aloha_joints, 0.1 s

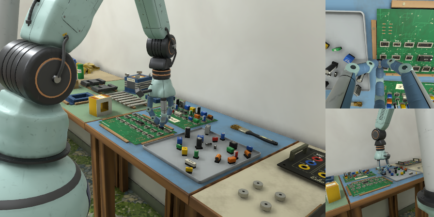R joints -24 20 121 -11 29 -37, 357 165 58, 3 -1 -100, 33 94 0, 8, tips 0 -12 146, 10 6 146, -10 6 147. Torso joints 222. Base. Camera -108 -641 411, 48 82 -31, 87 -49 3
[-0.420, 0.357, 2.113, -0.199, 0.498, -0.646, 0.05, 0.000, -0.012, 0.146, 0.010, 0.006, 0.146, -0.010, 0.006, 0.147, 0.222, 0.000, 0.000, 0.000]

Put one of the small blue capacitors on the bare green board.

[-0.431, 0.398, 2.103, -0.193, 0.464, -0.612, 0.00, 0.000, -0.004, 0.142, 0.000, 0.000, 0.141, 0.001, -0.001, 0.140, 0.222, 0.000, 0.000, 0.000]
